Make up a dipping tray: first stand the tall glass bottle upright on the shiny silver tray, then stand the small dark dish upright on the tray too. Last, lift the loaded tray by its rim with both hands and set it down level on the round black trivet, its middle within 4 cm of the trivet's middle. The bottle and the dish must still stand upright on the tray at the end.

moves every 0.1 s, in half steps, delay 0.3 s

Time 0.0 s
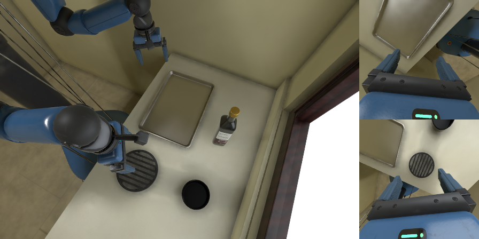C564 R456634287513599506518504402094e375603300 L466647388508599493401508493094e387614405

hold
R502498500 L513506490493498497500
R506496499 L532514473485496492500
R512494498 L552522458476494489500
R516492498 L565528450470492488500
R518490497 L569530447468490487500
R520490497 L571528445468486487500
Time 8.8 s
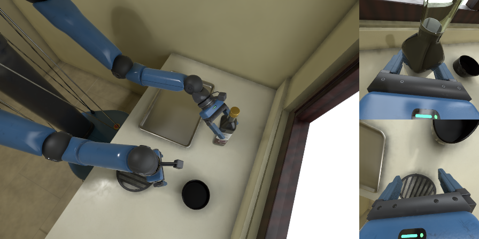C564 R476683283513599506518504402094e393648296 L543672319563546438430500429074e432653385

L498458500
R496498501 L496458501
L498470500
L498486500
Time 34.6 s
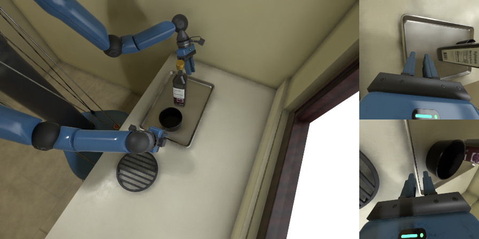C564 R475697322526588539531454583023e380648305 L507689406522584451445469423023e418652416

R490498499499500508500 L506518515516494528500
R490498499499500508500 L506518515518494528500
R492500501501500506500 L506514515518496524500
R496500501501500504500 L503508510510498515500
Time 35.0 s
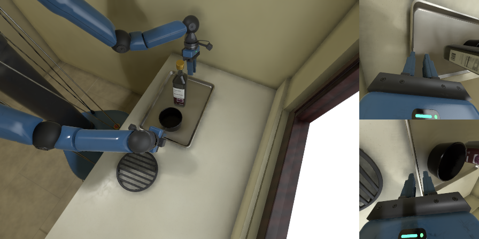C564 R473697322521590539533456583023e381647305 L509693409506592460453467418023e429646417

L501502504
hold
hold
L500498500
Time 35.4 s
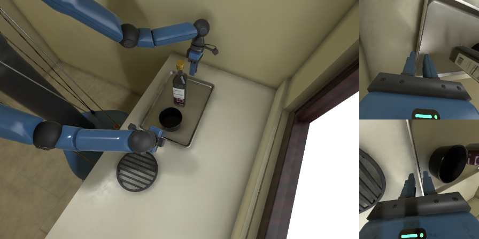C564 R472697322517591539536458583023e382646305 L510697413489595472462470413023e438639416

R500500500 L500500500
R503510504 L499512496
R505522509 L499524494
R506526511 L497528492
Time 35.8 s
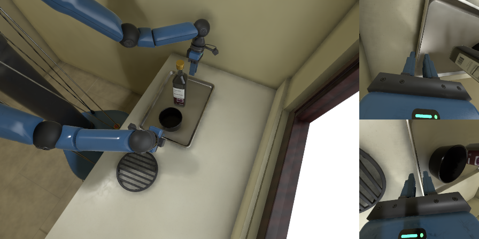C564 R471697322516591539536458583023e382646305 L510697413488595472463470412023e438639416

R504526512 L497526492
R503522510 L497524494
R503518508 L497520494
R503514506 L497514494
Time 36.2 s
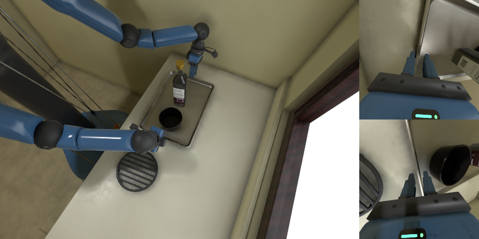C564 R472701323516591539536458583023e383646306 L510701412488595472463470412023e438639416

R501510504 L497510496
R500504502 L500504498
hold
hold
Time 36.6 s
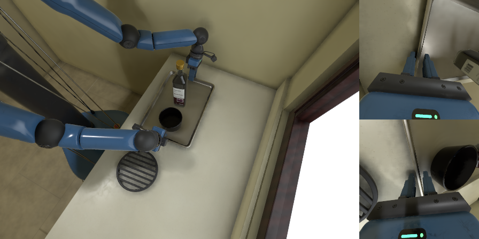C564 R473705325516591539536458583023e384645307 L509706410488595472463470412023e438640415

R500502502500500500477 L500500500500500500477
hold
hold
hold
hold
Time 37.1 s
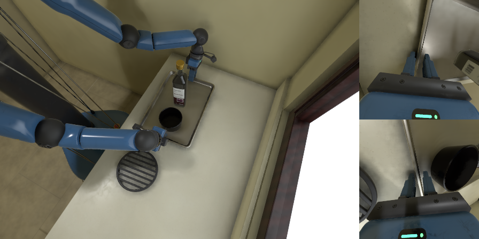C564 R473706325516591538536458584023e384645307 L509706410488595472463470412023e438640415

R501498504
L497498494500500500500
hold
hold
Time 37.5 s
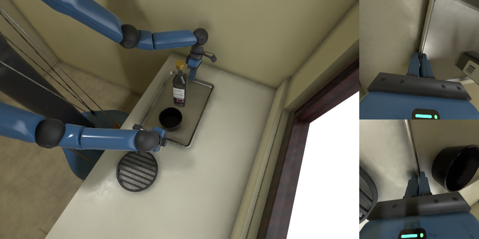C564 R473706325516591538536459584009e384645307 L510706411489595473463470412009e438640415

R501492504 L499492496
R501486504 L499486496
R501474504 L497476496
R503462504 L497466496
R503456504 L497458496
R503452504 L497456496
R503456504 L497460496
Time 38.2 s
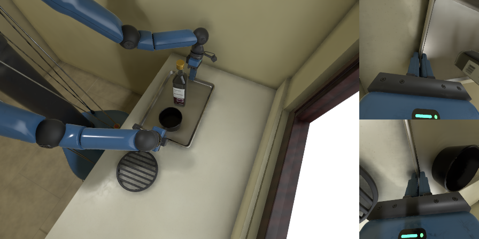C564 R473705325516591538536459584009e384646307 L510705411488595473463470412009e438640415

R503464506 L499466496
R503474506 L499478496
hold
hold
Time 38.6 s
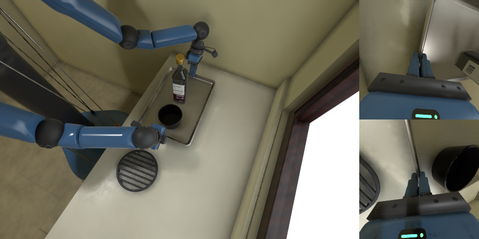C564 R473698325515591538536459584009e384645307 L509698411488595473463470412009e437640415

R484488488502504498500 L494492473500504498500
R465488471502510498500 L488492449500508498500
R456488460504512497500 L486490435500512500500
R453486456504512497500 L485488429500512500500
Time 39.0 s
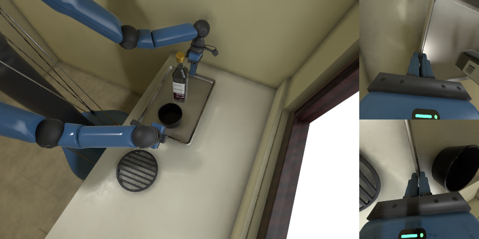C564 R473696325515591538536459584009e384645307 L510696411488595473463470412009e437640415

R446488447502514498500 L482492418500514500500
R437490441502518498500 L480494406498516500500
R432490439502518498500 L477492398498518500500
R432488437502518498500 L477490396500518498500
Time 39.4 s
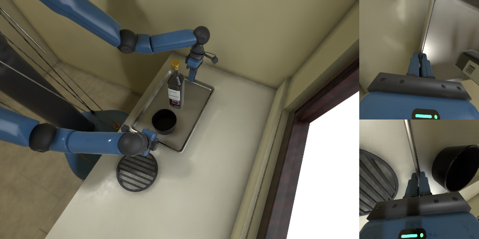C564 R464696316519591537543459581009e374651304 L507696399486596474456471415009e436642410

R432488439502518498500 L476490394500518498500
R432490439502518498500 L476492394498518500500
R435490441502518498500 L475492397498518500500
R437490443500518498500 L475492397498518498500
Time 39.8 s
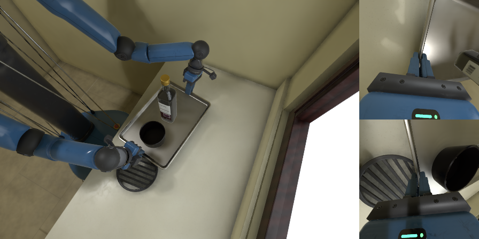C564 R449695302523591534553459574009e359657302 L503696378483596476445471422009e434643401

R439490444500518498500 L475490397498518498500
R439490444502518498500 L475490397498518500500
R439490446502518498500 L473490397498516500500
R442492448500518498500 L473490397498516498500
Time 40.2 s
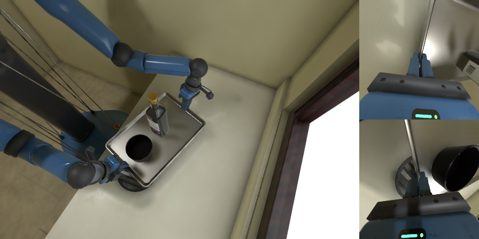C564 R434695288528591530563459566009e347660303 L498696356480596479435471430009e433642391

R446492451500516498500 L473490403498516498500
R451490455502514498500 L474490409498514500500
R458490460502514498500 L478492418498512500500
R465492467500512498500 L479492428498512498500
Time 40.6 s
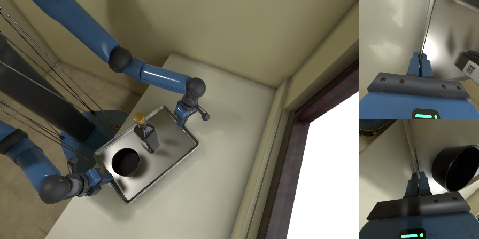C564 R420695276532591526571459557009e338661305 L493696335477596482426471440009e434638380

R470496474500510498500 L483496442498510498500
R477502481499508496500 L485502454498508498500
R488506488 L490508471
R497510494 L494510487
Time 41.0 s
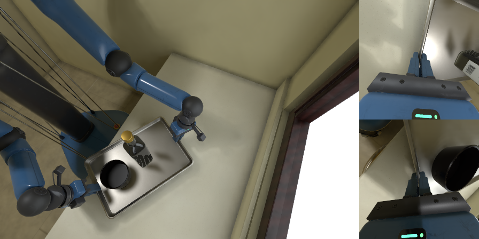C564 R411695268534591523576459550009e334661307 L489696319475596484421471447009e436632370

R502508500 L497508492498500500500
R502506502 L497506494
R500504502 L495504497
R500502502 L495504497
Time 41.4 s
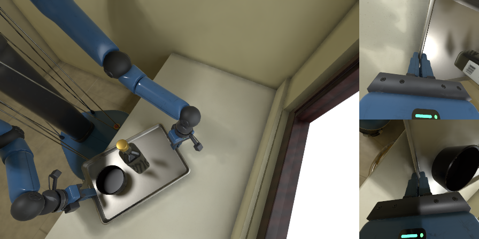C564 R407699263535591521578459547009e333662309 L487699312475596485418471451009e437628366

R502498502
hold
hold
R503496504502500498519 L497496496500500500519
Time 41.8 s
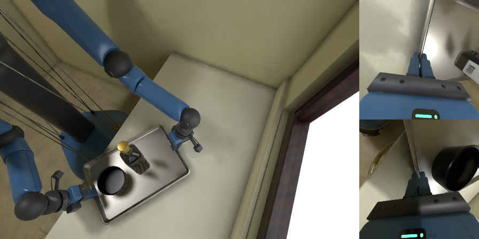C564 R407701263535591521578459547009e332662309 L487702311475596485418470451009e438627365

hold
hold
R502496502500500500500
hold
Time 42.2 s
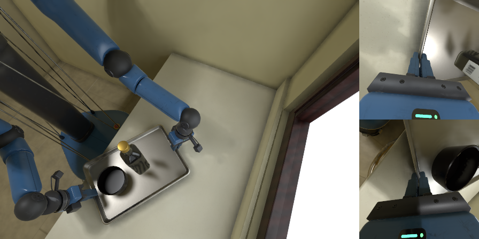C564 R407701263536591521578459547009e332661309 L487702311475595485418470451009e438626365

hold
R498496498 L502496500
R491484495 L507482503
R485470492500500498532 L511468506500500500532
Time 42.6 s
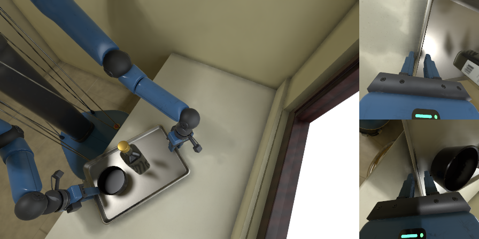C564 R407701264536591521578458547028e333661309 L486701311475595485418470451028e438627365

R478454485497500494500 L518452513
R468440478495500491500 L525438519
R464436477492500489500 L529432520
R464438477492500489500 L531434520
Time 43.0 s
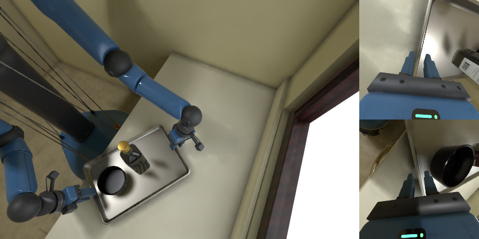C564 R405696262537591521577458547028e333662309 L488697312474595485418470451028e438627366

R470448478495500491500 L527446516500500500500
R477462483495500493500 L520462511
R489480492 L511480506
hold
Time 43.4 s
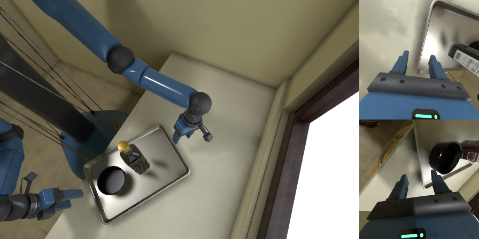C564 R397683257544588516574454549060e332662310 L495682316475596485418470451059e442624367

hold
hold
hold
hold
hold
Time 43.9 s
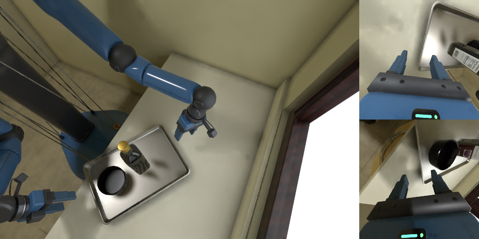C564 R395679256546587515573453550060e332662310 L497679317475596485418470451060e444623368

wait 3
L498498500
hold
hold
L500500500
hold
hold
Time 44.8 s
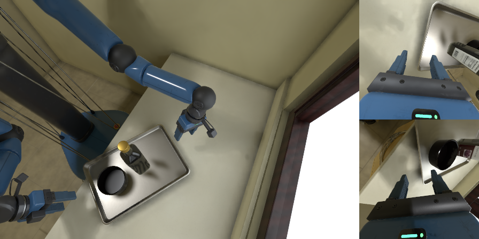C564 R395679255546587515573453550060e332662310 L497679317475596485418470451060e443623368

hold
hold
hold
hold
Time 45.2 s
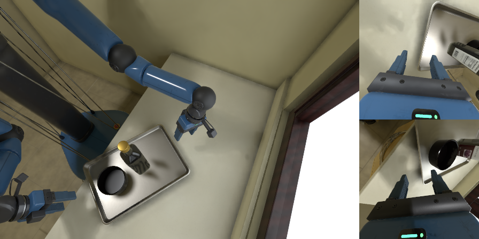C564 R395679256546587515573453550060e332662310 L497679317475596485418470451060e443623368

done
